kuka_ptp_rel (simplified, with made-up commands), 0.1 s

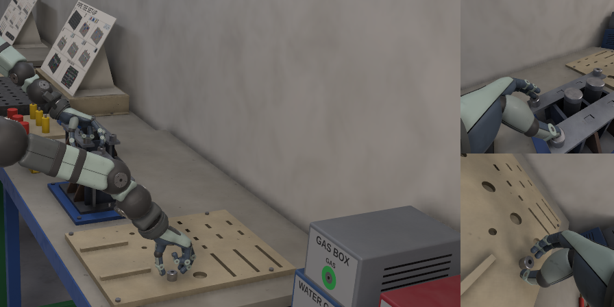R joints 142 83 13 85 29 -1 -79, 466 -557 890, 1 0 -100, 99 -15 1, 32, tips 13 17 104, 20 61 105, 6 61 105, -8 34 55. L joints 113 33 41 102 -2 5 -20, 551 28 980, -9 -64 -76, -98 21 -6, 67, tips 13 0 105, 20 -79 105, 5 -79 106, -8 -34 55. Torso joints 761. Base. Camera -308 -1729 1645, 58 75 -33, 80 -59 7

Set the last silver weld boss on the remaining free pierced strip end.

R: PTP_REL {A1 -0.80, A2 -0.26, A3 -0.03, A4 -0.04, A5 -0.81, A6 -0.01, A7 0.33}
R: GRIP(24.7)
R: SET_thumb({thumb_x 0.1, thumb_y 1.8, thumb_z 0.0})
R: SET_index({index_x 0.1, index_y -1.7, index_z 0.0})
R: SET_middle({middle_x 0.0, middle_y -1.9, middle_z 0.0})
L: GRIP(66.0)
